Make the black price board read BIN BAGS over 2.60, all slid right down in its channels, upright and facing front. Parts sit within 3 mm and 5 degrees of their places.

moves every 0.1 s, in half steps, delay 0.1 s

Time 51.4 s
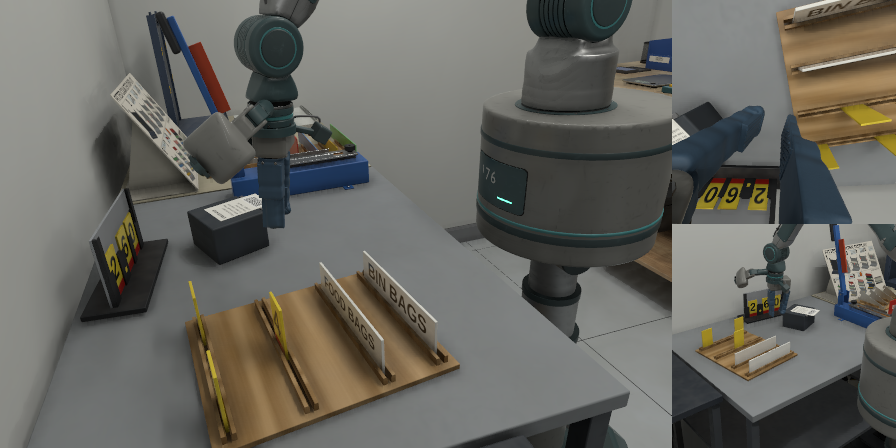C525 R479580413492600499478497402026e541442440

R598510454497570493500
R597510452497570493500
R595510453497570493500
R594512456499570492500
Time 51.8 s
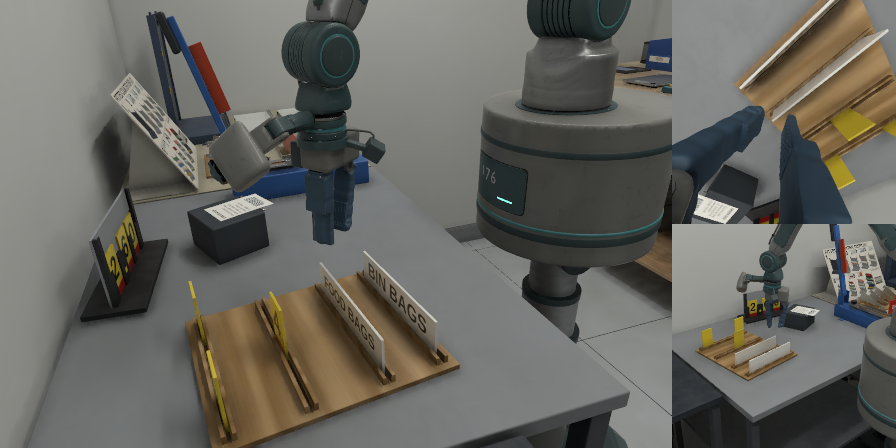C525 R497583404495600499438497421026e547440434

R581508461499560494500
R565506469500548496500
R543502483499530498500
R525500491499516498500
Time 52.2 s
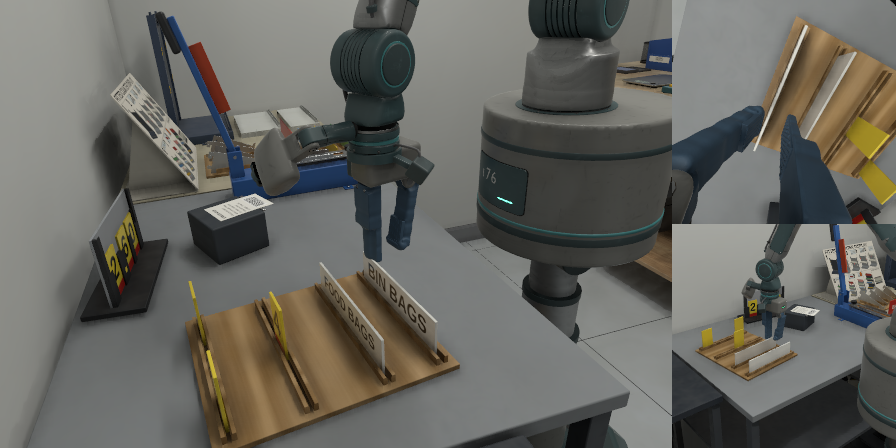C525 R513585395499600500411499455026e553439427

R510498498499508498500
R504498500
hold
hold
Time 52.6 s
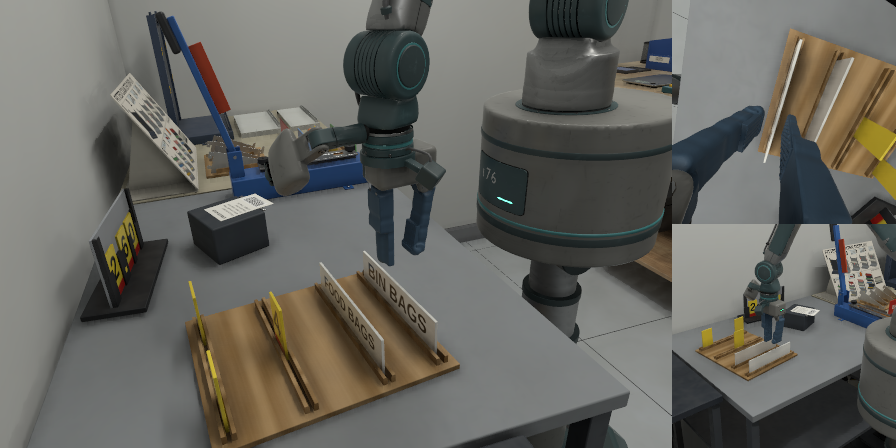C525 R516585394500600500407500463026e554439426

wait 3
R498498505
hold
hold
R502498504
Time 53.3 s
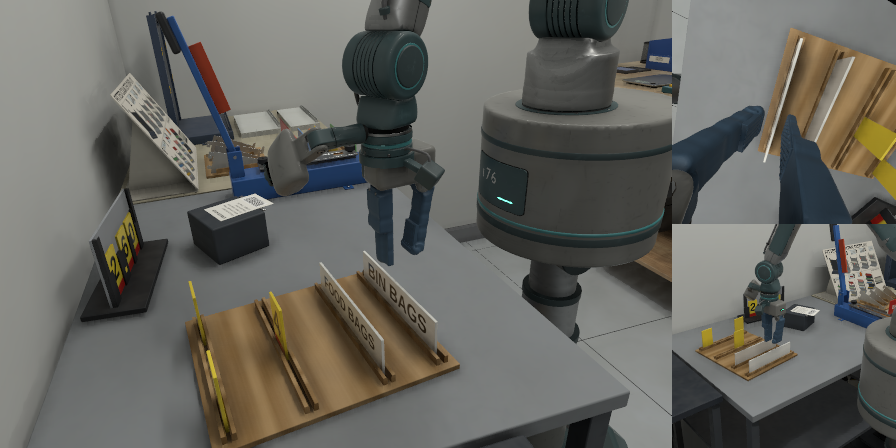C525 R516586394500600500407500462026e554439426

hold
R502500504
R503514501
R504532500500498500500
R504550500
R504560500
